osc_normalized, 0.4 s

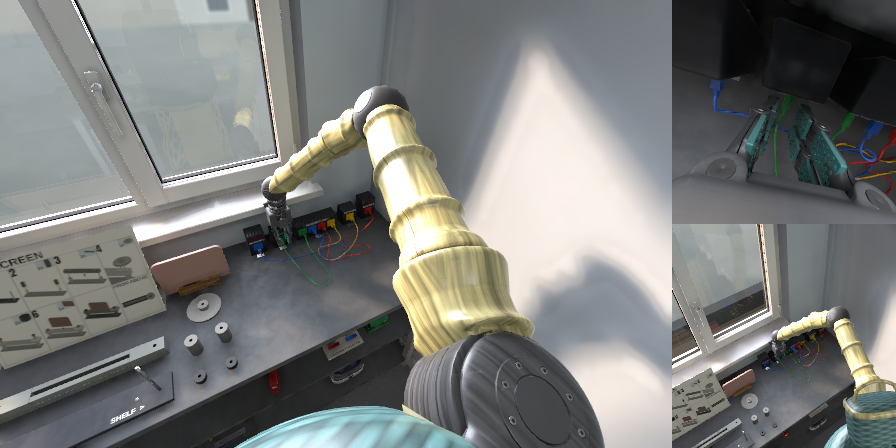R 827 -469 78, 0 0 -100, -30 -96 0, 25. Camera 112 -60 845, 54 -53 -66, -70 -72 0

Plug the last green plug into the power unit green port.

[-0.015, 0.002, 0.493, -0.003, -0.003, -0.001, 0.14]
